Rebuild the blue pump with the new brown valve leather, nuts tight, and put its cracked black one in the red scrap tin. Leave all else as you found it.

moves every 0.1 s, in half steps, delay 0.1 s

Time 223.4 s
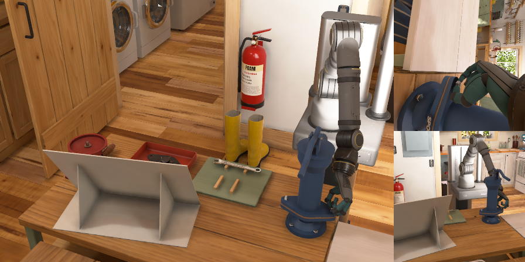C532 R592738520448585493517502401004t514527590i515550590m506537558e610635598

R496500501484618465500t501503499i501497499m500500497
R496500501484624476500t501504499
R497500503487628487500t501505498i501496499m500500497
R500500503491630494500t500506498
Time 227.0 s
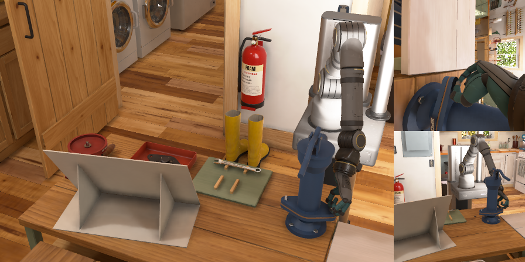C532 R592738520449586495511501401003t515527590i515549591m506537558e610635598

R497500500484624473500t500503499m500500497
R497500503487628485500
R500500503491630494500t501506498i501497499m500500498
R500500503496632501500t501507497i501496498m500501498
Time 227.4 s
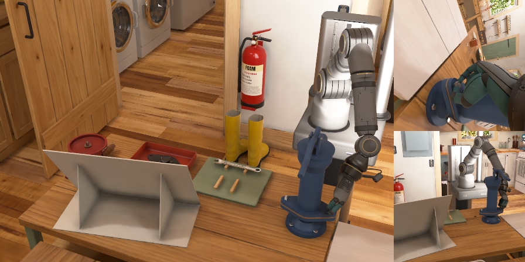C532 R592738521467593517442495419004t514526590i515548591m506537554e615640591

R500500503502630513500
R501500501510628521500t501508497i501495497
R500500500519624527500
R499500499523616525500
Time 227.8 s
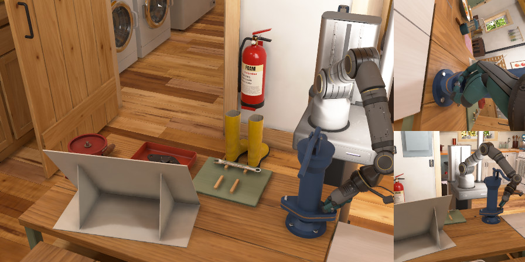C532 R592738522479590538405489472004t514527590i516548591m506538553e618654579

R499500499520588520500
R499500501513554513500t501506498i500496498
R499500501507526507500t501502499i500498499
R496500501503512503500t500499500i500500499
